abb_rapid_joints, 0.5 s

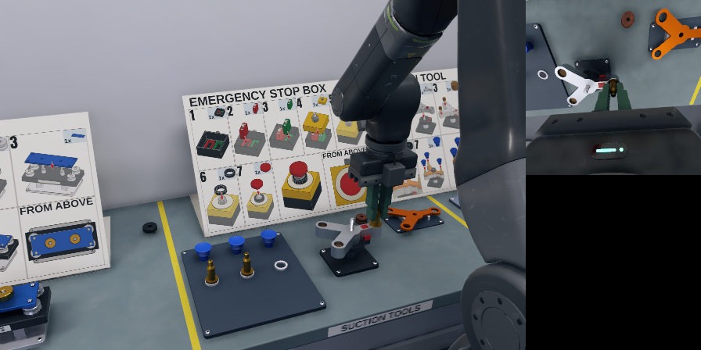R joints 25 34 103 0 43 -1, 402 -232 99, 0 0 -100, -40 -92 0, 13. Torso joints 509. Base. Camera 8 401 548, 67 -59 -46, -67 -75 -1
MoveAbsJ [25.1,34.3,103.2,0.0,42.5,-1.5], vmax, fine, tool0;
g_MoveTo 12.5;
Set_torso [509.0];
Set_base [0.0,0.0,0.0];

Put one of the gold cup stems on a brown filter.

MoveAbsJ [25.1,34.3,103.4,0.1,42.2,-1.6], vmax, fine, tool0;
g_MoveTo 23.5;
